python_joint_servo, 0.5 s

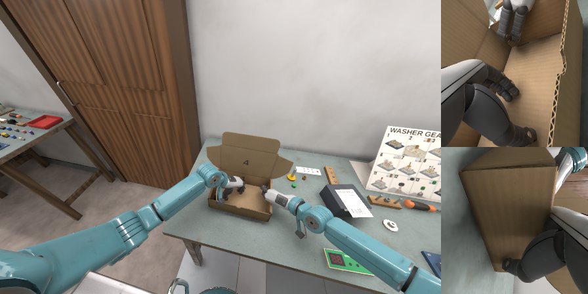R joints 37 37 -68 83 61 -4 -63, 531 -108 31, 73 10 -68, 9 97 24, 5, tips 13 37 123, 21 55 123, 4 59 124. L joints 31 12 -40 82 33 -59 -13, 490 44 17, 0 0 -100, -68 74 0, 56, tips 14 -11 124, 21 -82 125, 4 -82 125. Torso joints 370. Base. Head 13 42. Camera 124 20 633, 72 17 -67, 23 -97 0
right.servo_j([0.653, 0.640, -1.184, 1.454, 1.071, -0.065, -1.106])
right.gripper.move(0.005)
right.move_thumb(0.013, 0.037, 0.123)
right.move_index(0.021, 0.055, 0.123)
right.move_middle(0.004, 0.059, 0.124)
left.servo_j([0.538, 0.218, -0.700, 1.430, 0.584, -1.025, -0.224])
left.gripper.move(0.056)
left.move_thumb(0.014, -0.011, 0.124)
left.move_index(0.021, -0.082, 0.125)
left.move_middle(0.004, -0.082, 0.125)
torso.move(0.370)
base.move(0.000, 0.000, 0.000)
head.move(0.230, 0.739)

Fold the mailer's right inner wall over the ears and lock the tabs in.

right.servo_j([0.714, 0.635, -1.325, 1.387, 1.100, 0.065, -1.112])
right.gripper.move(0.000)
right.move_thumb(0.016, 0.045, 0.120)
right.move_index(0.021, 0.053, 0.123)
right.move_middle(0.004, 0.058, 0.123)
left.servo_j([0.533, 0.216, -0.703, 1.409, 0.590, -1.005, -0.238])
left.move_thumb(0.016, -0.011, 0.124)
torso.move(0.369)
